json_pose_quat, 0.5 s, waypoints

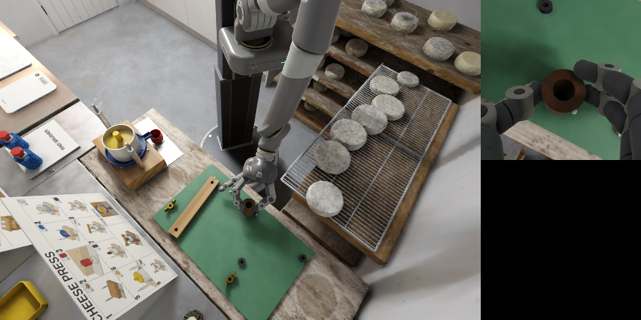R 601 -182 64, 56 -41 -72, -60 -80 0, 39, tips 0 -30 175, 30 22 176, 0 32 178, -30 117 164. Base. Camera 827 -331 856, -44 19 -88, 31 95 5
{"arm": {"position": [0.601, -0.182, 0.064], "rotation": [0.116, 0.880, -0.292, 0.355], "gripper": 0.039, "thumb": [0.000, -0.030, 0.175], "index": [0.030, 0.022, 0.176], "middle": [0.000, 0.032, 0.178], "ring": [-0.030, 0.117, 0.164]}, "base": [0.000, 0.000, 0.000]}

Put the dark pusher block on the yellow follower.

{"arm": {"position": [0.589, -0.194, 0.106], "gripper": 0.025, "thumb": [0.000, -0.018, 0.172], "index": [0.030, 0.019, 0.175], "middle": [0.000, 0.015, 0.174], "ring": [-0.030, 0.108, 0.170]}}
